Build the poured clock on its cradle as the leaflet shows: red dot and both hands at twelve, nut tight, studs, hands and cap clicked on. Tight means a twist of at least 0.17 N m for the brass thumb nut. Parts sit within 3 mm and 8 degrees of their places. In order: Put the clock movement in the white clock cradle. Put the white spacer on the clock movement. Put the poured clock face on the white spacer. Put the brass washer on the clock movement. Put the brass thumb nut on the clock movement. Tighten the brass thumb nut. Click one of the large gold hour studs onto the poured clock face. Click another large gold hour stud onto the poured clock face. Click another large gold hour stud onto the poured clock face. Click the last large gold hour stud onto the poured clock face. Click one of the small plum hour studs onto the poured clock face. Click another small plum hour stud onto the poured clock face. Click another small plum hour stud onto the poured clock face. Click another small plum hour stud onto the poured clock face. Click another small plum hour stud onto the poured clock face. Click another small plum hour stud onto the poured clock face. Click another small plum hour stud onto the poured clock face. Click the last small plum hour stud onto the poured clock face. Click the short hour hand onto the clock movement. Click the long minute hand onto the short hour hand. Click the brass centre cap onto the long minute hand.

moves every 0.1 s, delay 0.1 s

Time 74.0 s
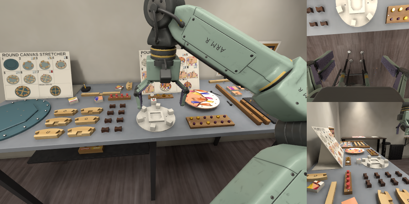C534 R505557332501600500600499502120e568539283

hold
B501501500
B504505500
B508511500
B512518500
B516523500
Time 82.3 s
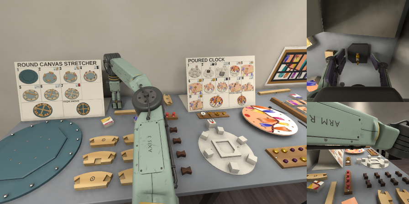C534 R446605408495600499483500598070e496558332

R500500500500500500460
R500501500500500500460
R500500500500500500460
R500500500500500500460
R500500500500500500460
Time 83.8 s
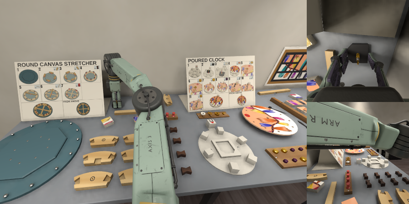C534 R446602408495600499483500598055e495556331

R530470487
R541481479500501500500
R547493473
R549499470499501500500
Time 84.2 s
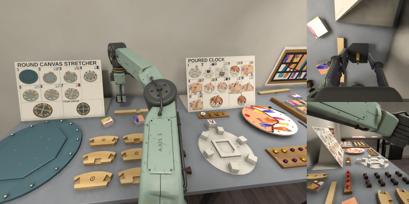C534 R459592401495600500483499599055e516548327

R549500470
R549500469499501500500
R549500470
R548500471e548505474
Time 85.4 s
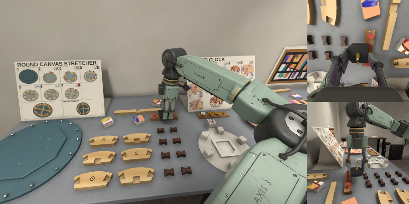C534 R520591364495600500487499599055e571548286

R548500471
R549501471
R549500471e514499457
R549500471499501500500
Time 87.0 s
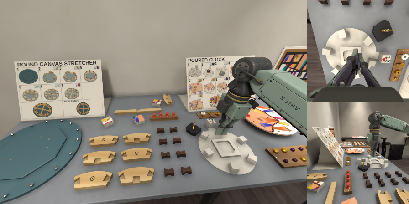C534 R565592337495600499490500600000e583553251

R488493511500517499540
R486492513500519499540
R487492513499519499540
R487493514499520499540e493489514
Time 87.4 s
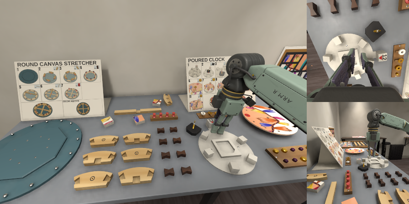C534 R560589341496600500513500599026e581547256

R486495514500520499540e498501517
R487497513500519499500e499504517
R487499513500519500500
R487500513500519499500
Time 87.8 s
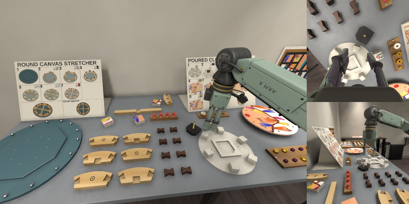C534 R555587347498600500541501591062e579546262

R487500513500519499500e494495515
R487499513499519499500e497504518
R487500512499519500500e497504518
R488500512500519499500e494497514
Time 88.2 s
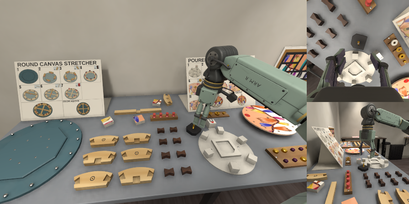C534 R549587352499600500565501576070e577546269

R490500509500515499500
R494500506500508499500
R498500502
hold
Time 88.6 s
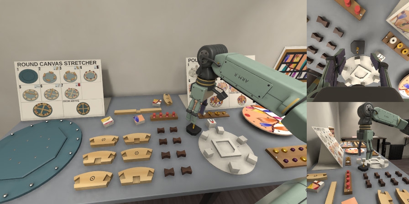C534 R546587355500600500577500564070e575544272

hold
hold
hold
hold
R500510500
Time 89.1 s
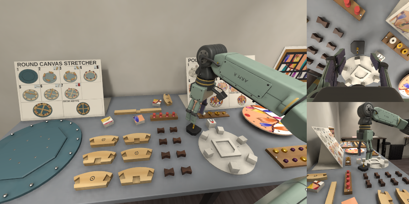C534 R546587355500600500577500564070e575544272

R499521500
R499530500
R500531499
R500526499
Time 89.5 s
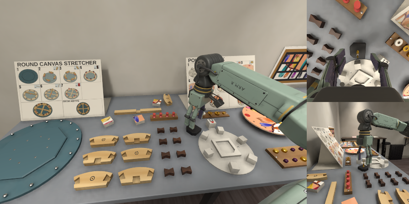C534 R546597355501600500577500564070e578548272

R500519500
R500514500
R500512500
hold
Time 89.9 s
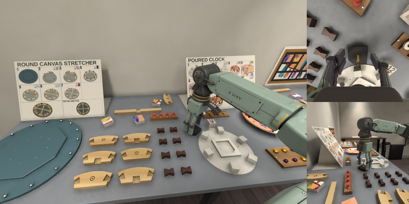C534 R546603355500600500577500564070e579550272

R500502500
R500500500
R500500500500500500460
R500500500500500500460
R500500500500500500460
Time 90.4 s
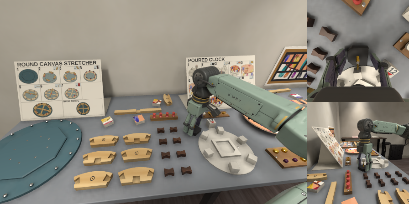C534 R546605355500600500577500564066e579551272

R500500500500500500460
R500500500500500500460
R500500500500500500490
R500500500500500500490
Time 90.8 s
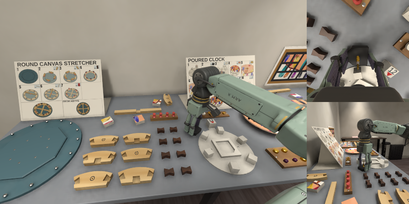C534 R546605355500600500577500564055e579551272

R500500500500500500490
hold
hold
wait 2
R500487500
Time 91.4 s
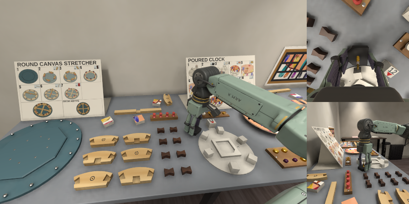C534 R546605355500600500577500564055e579551272

R501474499500499500500
R506469494500494500500
R512475489500488500500
R516487485500484500500
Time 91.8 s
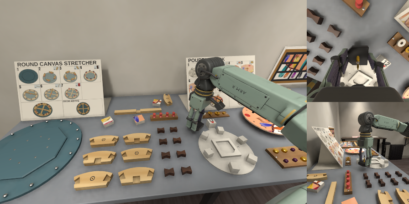C534 R548594353500600500571500570055e578547269

R517495484500482500500e509510484
R518500484500481500500
R519500483500481500500
R519500483500481500500
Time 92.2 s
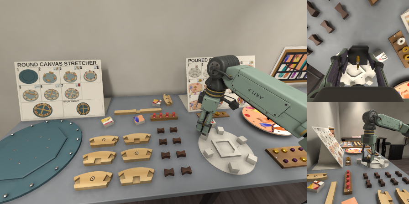C534 R556593346500600501550499587055e582552261

R518500483499481500500
R518501483499481500500
R518500483500481500500
R519500483500481500500e502501481
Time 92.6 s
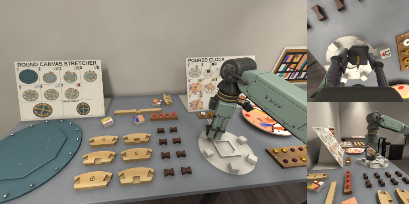C534 R563593339500600500524500597055e584555254

R518500483500481499500e500495479
R518502483500481499500e500497479
R517505484500482500500
R513513489500487500500e501504485
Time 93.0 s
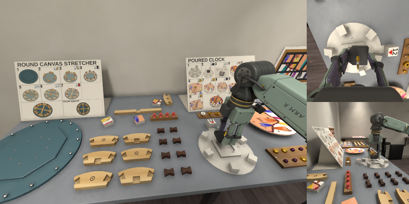C534 R570594332500600500497500600055e585555246

R507519494500493500500e499498488
R503515497500497500500e498494493
R501506499500499500500e500499497
R500501500
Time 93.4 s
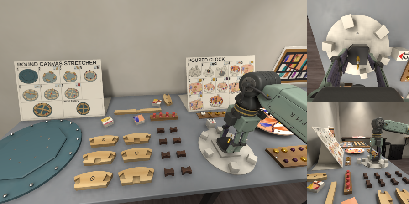C534 R572600330500600500490500600055e584555242

hold
R500500500
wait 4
R499503499
R499507499
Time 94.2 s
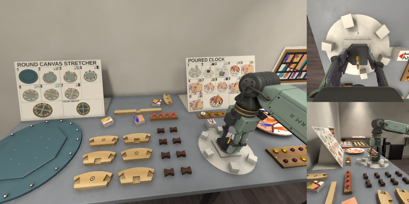C534 R572600330500600500490500600055e584555242

R499509499
R500508499
R500508500
R500508500
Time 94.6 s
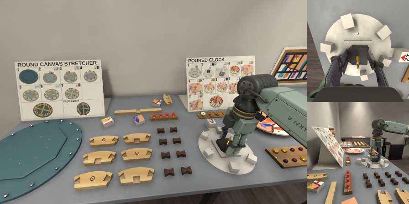C534 R572602330501600500490500600055e585556242

hold
hold
R500504500
R500501500
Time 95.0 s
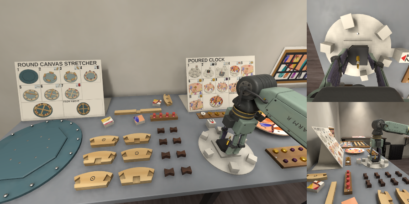C534 R572602330501600500490500600055e585556242

R500500499
hold
R499501499
hold
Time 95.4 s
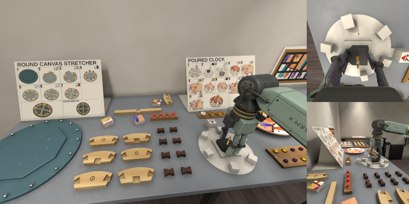C534 R572602330500600500490500600055e585556241

R499501500
R500502500
R500504500
R500505500
